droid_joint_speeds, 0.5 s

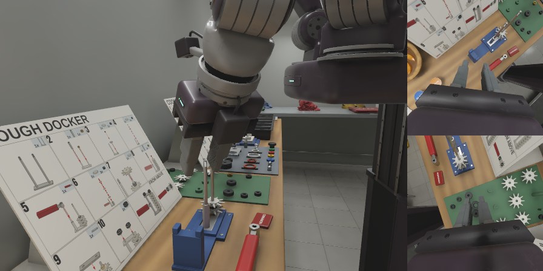R joints -4 21 59 106 120 34 -11, 318 -60 145, 15 49 -86, 96 -27 1, 19. L joints 54 17 48 98 51 41 23, 312 347 213, 30 -44 -84, -83 -56 0, 32. Torso joints 884. Base. Camera 246 719 326, 16 -97 -19, -99 -16 -2

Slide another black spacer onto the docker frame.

[-0.78, -0.25, -0.27, 0.14, 0.35, -0.20, 0.59, 0.90, 0.00, 0.00, 0.00, 0.00, 0.00, 0.00, 0.00, 0.66, 0.000, 0.000, 0.000, 0.000]
